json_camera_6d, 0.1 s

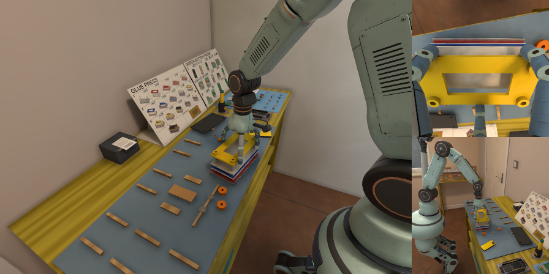R 127 38 732, 5 82 58, -93 25 -27, 130, tips 0 -73 148, 62 34 148, -66 37 147. Base. Camera 575, -5 -82 -58
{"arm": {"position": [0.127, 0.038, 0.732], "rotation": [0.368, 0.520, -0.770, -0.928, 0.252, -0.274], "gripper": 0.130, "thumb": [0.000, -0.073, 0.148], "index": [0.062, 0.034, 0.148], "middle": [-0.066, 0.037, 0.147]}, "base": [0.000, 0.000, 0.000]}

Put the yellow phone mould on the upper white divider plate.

{"arm": {"position": [0.127, 0.041, 0.735], "rotation": [0.368, 0.521, -0.770, -0.928, 0.251, -0.274], "gripper": 0.116, "thumb": [0.000, -0.069, 0.149], "index": [0.056, 0.033, 0.150], "middle": [-0.055, 0.031, 0.149]}, "base": [0.000, 0.000, 0.000]}
